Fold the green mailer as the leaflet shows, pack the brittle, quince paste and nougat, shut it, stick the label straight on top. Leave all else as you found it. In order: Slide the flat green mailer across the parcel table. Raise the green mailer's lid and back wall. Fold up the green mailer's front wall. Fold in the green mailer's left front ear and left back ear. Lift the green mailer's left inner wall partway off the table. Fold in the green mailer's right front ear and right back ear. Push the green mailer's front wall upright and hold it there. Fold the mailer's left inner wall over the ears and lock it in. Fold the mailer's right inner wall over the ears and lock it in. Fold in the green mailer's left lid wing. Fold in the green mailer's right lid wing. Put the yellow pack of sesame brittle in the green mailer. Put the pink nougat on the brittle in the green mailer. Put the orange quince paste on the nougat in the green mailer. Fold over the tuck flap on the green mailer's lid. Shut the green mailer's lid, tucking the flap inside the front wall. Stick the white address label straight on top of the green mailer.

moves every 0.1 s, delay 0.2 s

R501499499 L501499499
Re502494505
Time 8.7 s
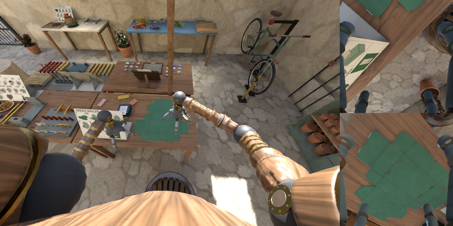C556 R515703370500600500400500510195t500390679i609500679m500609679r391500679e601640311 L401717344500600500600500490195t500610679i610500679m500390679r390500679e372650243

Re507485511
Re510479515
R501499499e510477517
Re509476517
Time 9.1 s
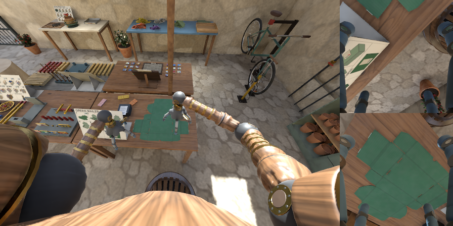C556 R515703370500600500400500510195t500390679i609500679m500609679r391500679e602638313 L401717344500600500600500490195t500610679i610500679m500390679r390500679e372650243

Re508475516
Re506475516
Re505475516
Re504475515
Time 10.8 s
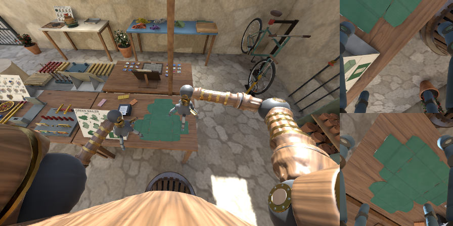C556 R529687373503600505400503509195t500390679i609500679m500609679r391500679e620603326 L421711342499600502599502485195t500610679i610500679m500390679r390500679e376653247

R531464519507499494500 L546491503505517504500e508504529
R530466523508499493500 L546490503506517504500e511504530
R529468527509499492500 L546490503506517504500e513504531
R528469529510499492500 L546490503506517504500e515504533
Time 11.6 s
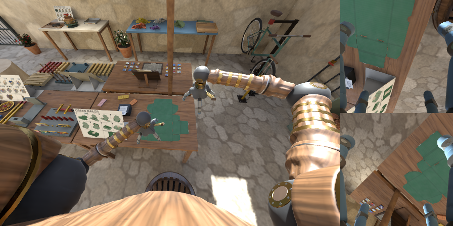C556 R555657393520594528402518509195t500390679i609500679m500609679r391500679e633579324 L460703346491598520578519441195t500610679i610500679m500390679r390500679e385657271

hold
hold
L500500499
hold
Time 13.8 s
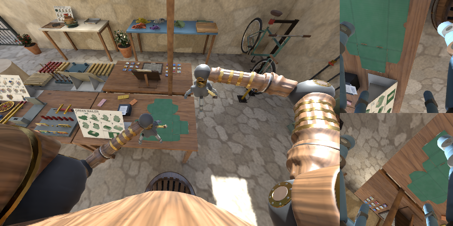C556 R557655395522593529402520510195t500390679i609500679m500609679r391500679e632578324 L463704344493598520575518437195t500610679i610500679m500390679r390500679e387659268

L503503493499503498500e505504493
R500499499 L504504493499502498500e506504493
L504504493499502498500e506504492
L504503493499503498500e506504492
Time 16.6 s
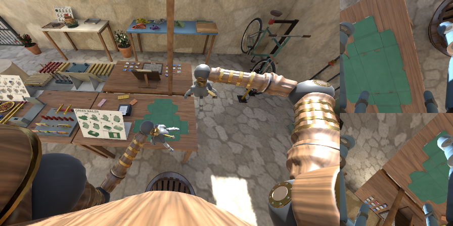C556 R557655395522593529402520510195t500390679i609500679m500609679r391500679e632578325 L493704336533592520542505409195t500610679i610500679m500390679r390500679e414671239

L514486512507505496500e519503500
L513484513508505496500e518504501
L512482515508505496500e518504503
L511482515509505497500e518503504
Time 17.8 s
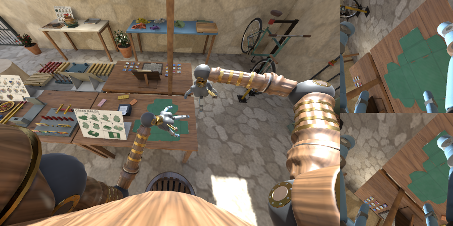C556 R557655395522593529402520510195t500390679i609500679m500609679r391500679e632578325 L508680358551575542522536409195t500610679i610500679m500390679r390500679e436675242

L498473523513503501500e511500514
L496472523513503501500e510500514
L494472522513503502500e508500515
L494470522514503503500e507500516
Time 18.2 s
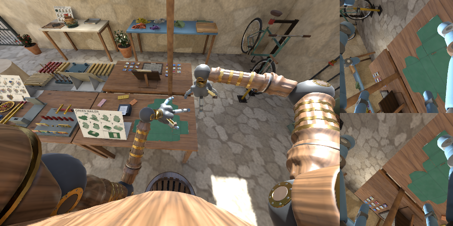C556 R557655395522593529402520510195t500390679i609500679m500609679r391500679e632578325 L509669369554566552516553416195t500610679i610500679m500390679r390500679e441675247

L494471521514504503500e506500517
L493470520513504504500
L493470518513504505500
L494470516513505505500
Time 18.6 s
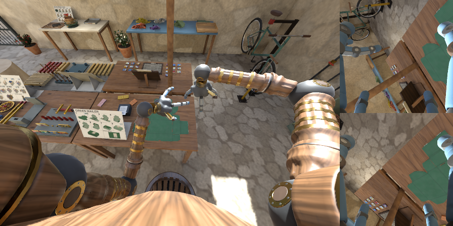C556 R557655395522593529402520510195t500390679i609500679m500609679r391500679e632578325 L506656380554557561509569428195t500610679i610500679m500390679r390500679e444675254

L495471514512506506500
L497472511512507508500e498497525
L498472509512508509500e494496527
L497470508513510512500e490494532
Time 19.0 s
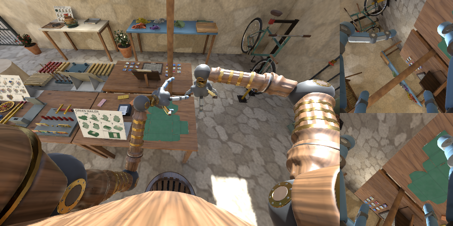C556 R557655395522593529402520510195t500390679i609500679m500609679r391500679e632578324 L504643387555550567497581442195t500610679i610500679m500390679r390500679e445675263

L498471506513512514500e488493535
L498477502511511514500e487493531
L498482499509511514500e486492529
L496484498509511515500e483491528
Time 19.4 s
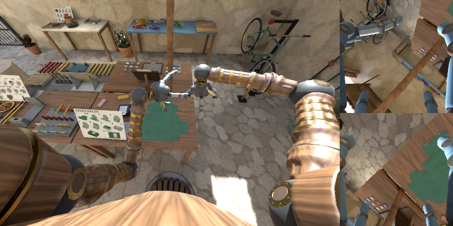C556 R557655395522593529402520510195t500390679i609500679m500609679r391500679e632578324 L504632391556548568476588459195t500610679i610500679m500390679r390500679e442673274

L494487497508511515500e481491526
L492491496508511516500e478490525
L490495496507511517500e476489524
L488498495506511517500e474488522
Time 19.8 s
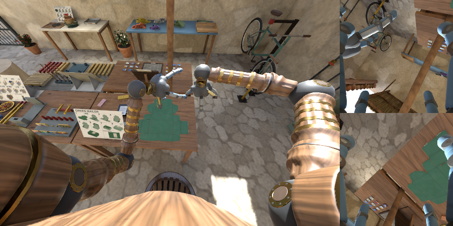C556 R557655395522593529402520510195t500390679i609500679m500609679r391500679e632578324 L503625391556551565450584477195t500610679i610500679m500390679r390500679e435670285

L487500494505511517500e473488520
L485503494505511518500e471487518
L484506492504512519500e469486517
L483509491503512519500e467484517
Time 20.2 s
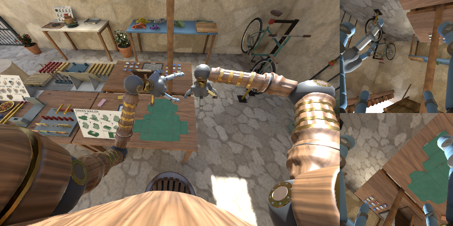C556 R557655395522593529402520510195t500390679i609500679m500609679r391500679e632578324 L498625389552559562427569495195t500610679i610500679m500390679r390500679e424665293

L484511491501511518500e466482517
L486512491499510517500e466479518
L489512491498509515500e469478518
L493512492498507513500e472478518
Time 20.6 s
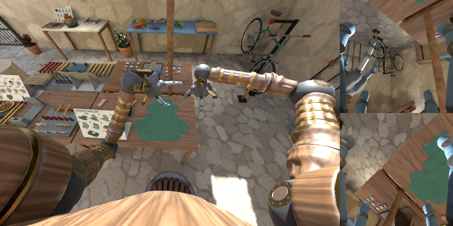C556 R557655395522593529402520510195t500390679i609500679m500609679r391500679e632578324 L491629385544569557412545512195t500610679i610500679m500390679r390500679e411659298

L497511493497506510500e476478519
L500510493496505509500e479477520
L502510493495503507500e482476520
L503509495496502506500e484476519
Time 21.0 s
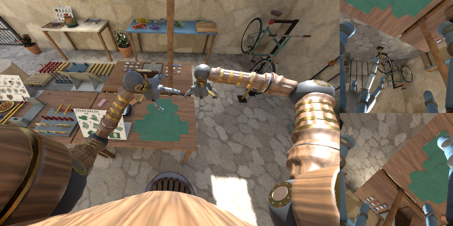C556 R557655395522593529402520510195t500390679i609500679m500609679r391500679e632578324 L487635382535579551406527522195t500610679i610500679m500390679r390500679e399650305

L503509495496502506500e486477519
L503508495496501505500e488477519
L503508496496500504500e490477519
L502508496496499505500e491476519
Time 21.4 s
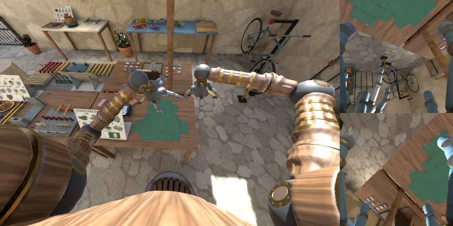C556 R557655395522593529402520510195t500390679i609500679m500609679r391500679e632578324 L488640380528585545405519524195t500610679i610500679m500390679r390500679e391641313

L501508496497499505500e493476518
L500507497497499504500e494476516
L499507497497499504500e494477515
L497507497497498505500e495477515
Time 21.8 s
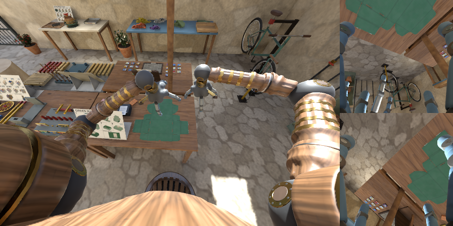C556 R557655395522593529402520510195t500390679i609500679m500609679r391500679e632578324 L489644378521589541403513522195t500610679i610500679m500390679r390500679e387630320

L497507497497498505500e496478514
L496507498497498505500e496478514
L495507498498498505500e496478513
L494506499498497504500e497480511
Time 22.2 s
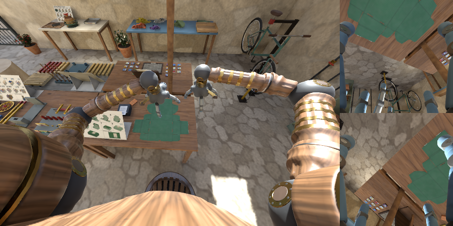C556 R557655395522593529402520510195t500390679i609500679m500609679r391500679e632578324 L488648378514592537402507518195t500610679i610500679m500390679r390500679e385621326

L494505499498497504500e498480511
L493504499498497504500e499480511
L493504499499497504500e499480510
L493504499499497504500e500481509
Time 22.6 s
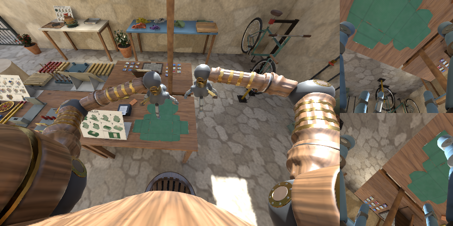C556 R557655395522593529402520510195t500390679i609500679m500609679r391500679e632578324 L485651378506594535401501514195t500610679i610500679m500390679r390500679e383612331

L492504500499497504500e500482508
L492503500499497504500e500483508
L492502500499497504500e501483508
L492502500499497504500e500485507
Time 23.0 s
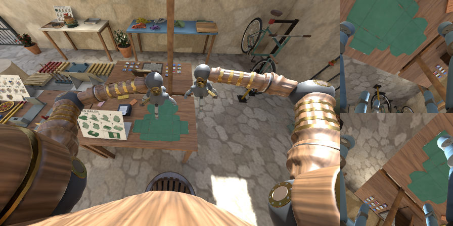C556 R557655395522593529402520510195t500390679i609500679m500609679r391500679e632578324 L481653378498594534401495509195t500610679i610500679m500390679r390500679e382603335

L492502500499498504500e502485507
L493502500499498503500e501486506
L493501500500497503500e501488505
L493500500500497503500e502489505
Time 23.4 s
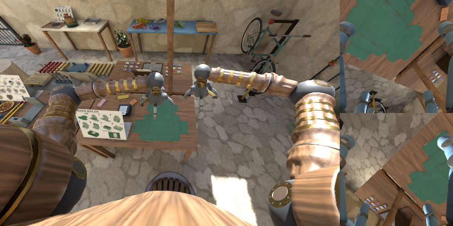C556 R557655394522593529402520510195t500390679i609500679m500609679r391500679e632578324 L478655378491594532401489505195t500610679i610500679m500390679r390500679e382596337

L494500500500498503500e501488505
L494500500500498502500e501489504
L494500500500498502500e500491503
L494500501500498502500e501492503
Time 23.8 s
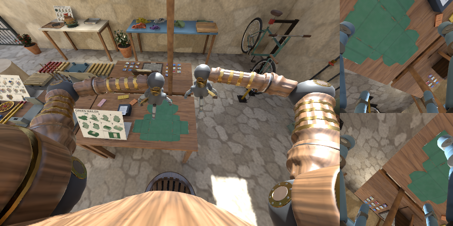C556 R557655394522593529402520510195t500390679i609500679m500609679r391500679e633578324 L474655379486594532401485501195t500610679i610500679m500390679r390500679e382591339

L496500500500498502500e503493504
L496500500e503494503
L497499500500499501500e501495502
L497499499500499501500e502496502
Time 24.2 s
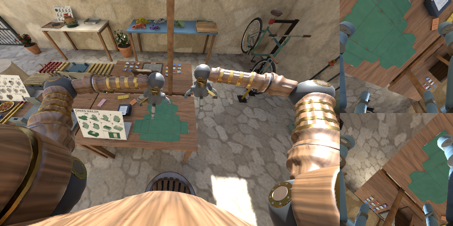C556 R557655394522593529402520510195t500390679i609500679m500609679r391500679e633578324 L472656380482593531402482498195t500610679i610500679m500390679r390500679e382587340

Le502497502
L499500499
L499499499
L499499499500499500500
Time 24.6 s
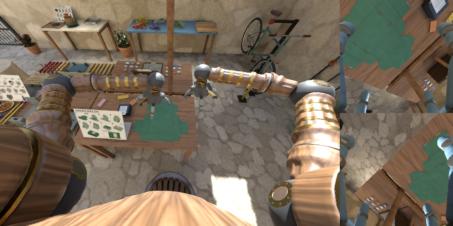C556 R557655394522593529402520510195t500390679i609500679m500609679r391500679e633578324 L471656380481593531402481497195t500610679i610500679m500390679r390500679e382585341

hold
hold
hold
hold
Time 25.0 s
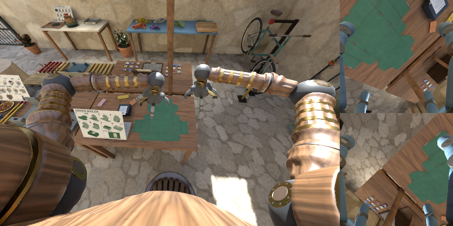C556 R557655394522593529402520510195t500390679i609500679m500609679r391500679e633577324 L470655380480593530402481496195t500610679i610500679m500390679r390500679e382585341

L500499498
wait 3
R500501499 L500500499
R500504499e499506501 L500504499e502504501
R500508498e499511501 L500508498e502509501
R500513498e499515501 L500512498e502514501
R500516499e499518501 L500516499e502517501
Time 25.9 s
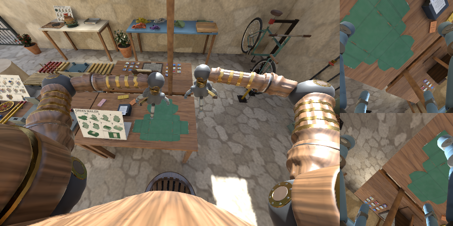C556 R557656395522593529402520510195t500390679i609500679m500609679r391500679e632578324 L470656380480593530402481496195t500610679i610500679m500390679r390500679e382585341

R500519499e499521501 L500520499e502520501
R500523499e499524501 L500523499e502523501
R500526499e498526501 L500526499e502526500
R500524499e498525501 L500524498e502524500
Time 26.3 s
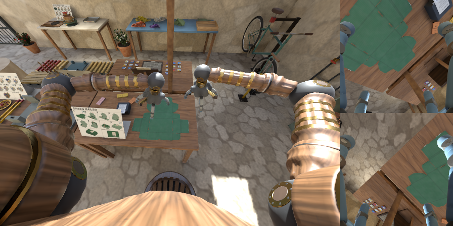C556 R557656395522593529402520510195t500390679i609500679m500609679r391500679e633578324 L470656380480593530402481496195t500610679i610500679m500390679r390500679e382585341

R500521498e499522501 L500521498e502521501
R500519498e499521501 L500519499e502521501
R500519498e499522501 L500519499e502522501
R500520499e499523501 L500520499e502522501
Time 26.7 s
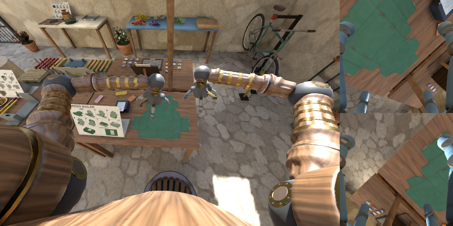C556 R557657395522593529402520510195t500390679i609500679m500609679r391500679e632579324 L470657380480593530402481496195t500610679i610500679m500390679r390500679e382585341

R500521499e499523501 L500521499e502522501
R500521499e499523501 L500521499e502523501
R500521499e499523501 L500521498e502523501
R500522499e499523501 L500522498e501523501
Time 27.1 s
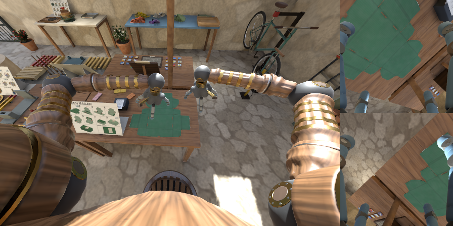C556 R557657395522593529402520510195t500390679i609500679m500609679r391500679e632579324 L470657380480593530402481496195t500610679i610500679m500390679r390500679e382585341

R500522499e499524501 L500522499e502523501
R500522498e499524501 L500522499e502523501
R500522498e499524501 L500521499e502523501
R500521499e499523501 L500521499e501523500
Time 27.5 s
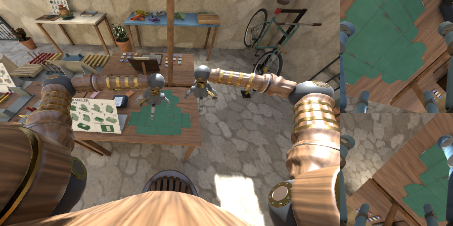C556 R557657395522593529402520510195t500390679i609500679m500609679r391500679e632579324 L470657380480593530402481496195t500610679i610500679m500390679r390500679e382585341

R500519499e499522501 L500520499e501522500
R500519499e499521501 L500520498e501521501
R500520499e499522501 L500520498e502522501
R500522499e499523501 L500521499e502523501
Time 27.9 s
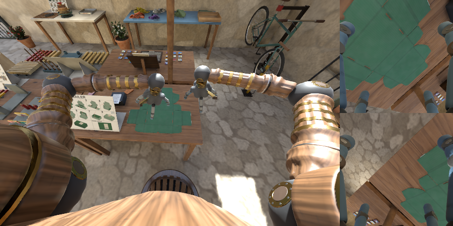C556 R557657395522593529402520510195t500390679i609500679m500609679r391500679e632579324 L470657380480593530402481496195t500610679i610500679m500390679r390500679e382586341

R500522499e499524501 L500522499e502523501
R500521499e499524501 L500522499e501523501
R500521499e499523501 L500521499e501523501
R500522499e499523501 L500522499e501523500
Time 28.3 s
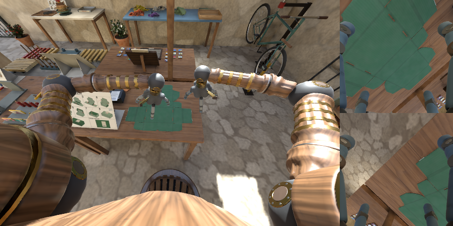C556 R557657395522593529402520510195t500390679i609500679m500609679r391500679e632579324 L470657380480593530402481496195t500610679i610500679m500390679r390500679e382585341

R500521499e499522501 L500520499e501522500
R500519499e499522501 L500519499e501521501
R500517499e499521501 L500517499e501520501
R499514498e499519501 L500515499e501519501
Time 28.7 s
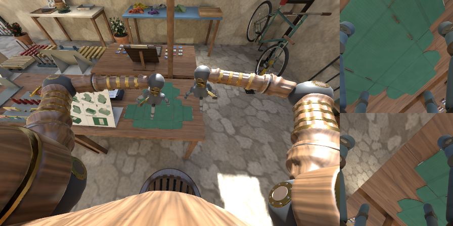C556 R557657395522593529402520510195t500390679i609500679m500609679r391500679e632579324 L470657380480593530402481496195t500610679i610500679m500390679r390500679e382586341

R500510499e499514501 L500510499e501514501
R500506499 L500506499e501508501
R500502499 Le502503501
hold
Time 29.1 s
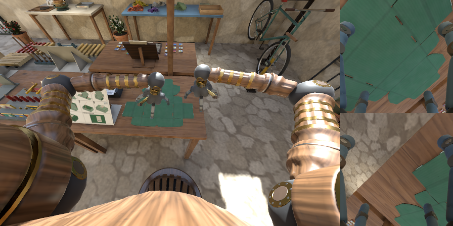C556 R557655395522593529402520510195t500390679i609500679m500609679r391500679e633578324 L470655380480593530402481496195t500610679i610500679m500390679r390500679e382585341

hold
hold
hold
Lt500493503i496500502m500504502r504500502
Lt500459512i478498509m500522508r522499509
